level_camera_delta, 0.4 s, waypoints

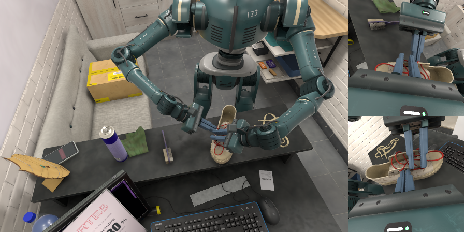R 89 715 485, 82 54 -20, -32 15 -93, 2. L 93 702 447, -68 57 46, 44 -18 88, 14. Base. Camera 785, -7 79 61, 100 9 0

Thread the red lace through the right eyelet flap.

R495501501500500500498 L500503500500500500500
